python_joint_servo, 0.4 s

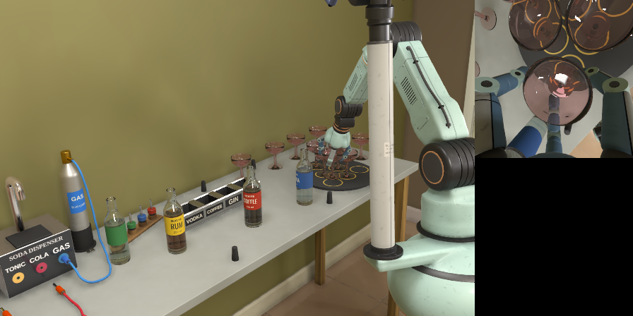R joints -5 32 100 7 14 149, 600 65 117, 43 8 -90, -77 -48 -41, 57, tips 0 -45 147, 34 20 147, -21 12 147. Torso joints 276. Base. Camera -996 697 776, 92 -16 -35, -19 -98 -6
arm.servo_j([-0.089, 0.560, 1.752, 0.116, 0.242, 2.600])
arm.gripper.move(0.057)
arm.move_thumb(0.000, -0.045, 0.147)
arm.move_index(0.034, 0.020, 0.147)
arm.move_middle(-0.021, 0.012, 0.147)
torso.move(0.276)
base.move(0.000, 0.000, 0.000)

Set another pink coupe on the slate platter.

arm.servo_j([-0.073, 0.627, 1.712, 0.169, 0.217, 2.534])
arm.gripper.move(0.042)
arm.move_thumb(0.000, -0.042, 0.147)
arm.move_index(0.030, 0.016, 0.146)
arm.move_middle(-0.017, 0.010, 0.146)
